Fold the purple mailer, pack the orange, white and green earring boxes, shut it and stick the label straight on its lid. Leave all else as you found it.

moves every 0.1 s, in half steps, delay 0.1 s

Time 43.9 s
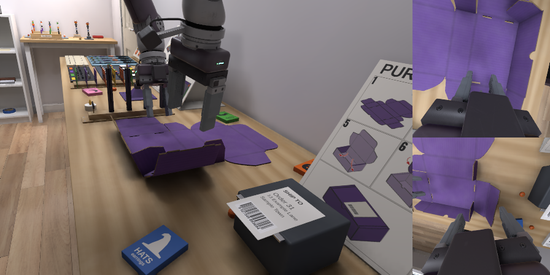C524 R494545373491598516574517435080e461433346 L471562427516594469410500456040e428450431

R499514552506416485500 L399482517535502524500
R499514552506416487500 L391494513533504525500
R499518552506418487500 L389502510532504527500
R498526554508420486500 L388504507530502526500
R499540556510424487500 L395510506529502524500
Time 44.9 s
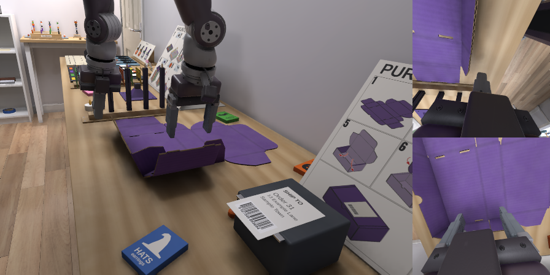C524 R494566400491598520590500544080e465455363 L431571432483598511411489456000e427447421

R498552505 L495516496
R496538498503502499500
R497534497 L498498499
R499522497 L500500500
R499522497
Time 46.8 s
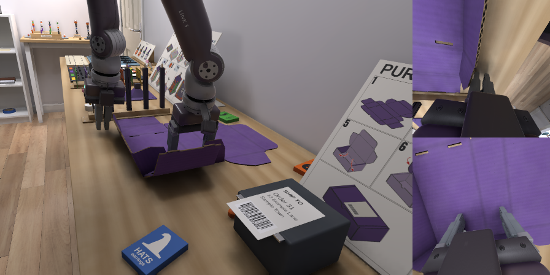C524 R494578403490597524590499544081e468467365 L434577433483598511411489456023e430453422

L536498512500500500520
L530498500496500498500
L530498491491498496517
L526500481482498492500
L527500475476496490504
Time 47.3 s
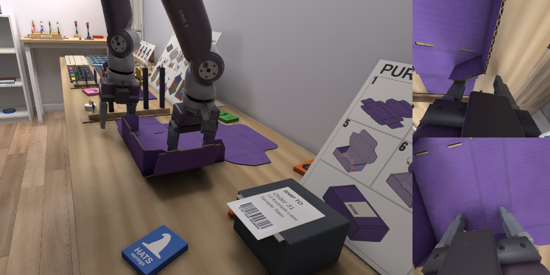C524 R494578403489597524590499544081e468467365 L443576434485599506411489456062e433454424

L525500467483498490500
L527500464492498494500
L525500463496500498500
L524500465498500499490
L518500464
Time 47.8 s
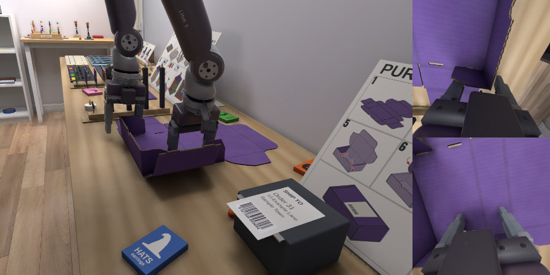C524 R494578403489597524590499544081e468467365 L449576426491599496411490456065e434453423

L511502465500500500469
L510502472
L511504481499500502490
L507504488499500502490
L508504492500500500483
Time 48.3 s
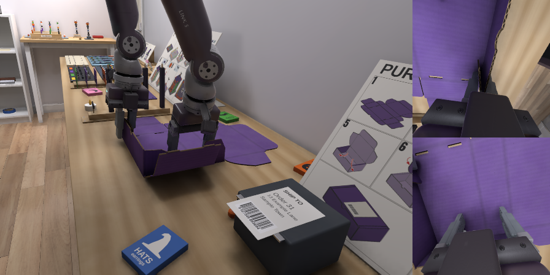C524 R494578403490597524590499544081e468467365 L452577419490599495411489456016e436454418

hold
hold
hold
L506502496497502503518
L503500497
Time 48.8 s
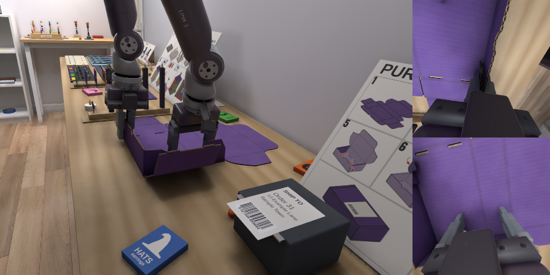C524 R495578403490597523590499544081e468467365 L452577419492600497411491455013e436454417

L496498500498500505528
L492496508
L491496516499500502509
L493498525
L492498534
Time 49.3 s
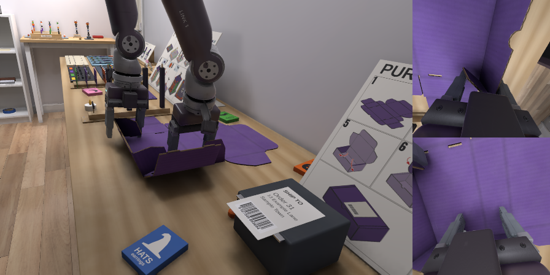C524 R495578403489597524590499544081e468467365 L451576420491599495411490456064e436454418

L484500546
L477500551
L482500536
hold
hold
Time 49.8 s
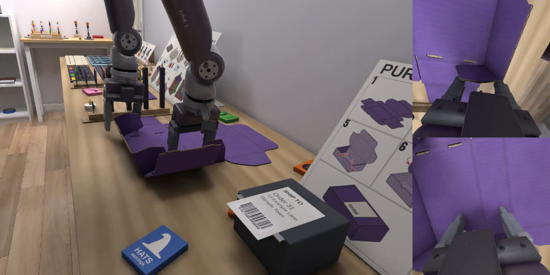C524 R495578403490597524590499543081e468467365 L447576431491599495411489456064e433453427

hold
hold
hold
L527486523503462499466
L551476542503424499476
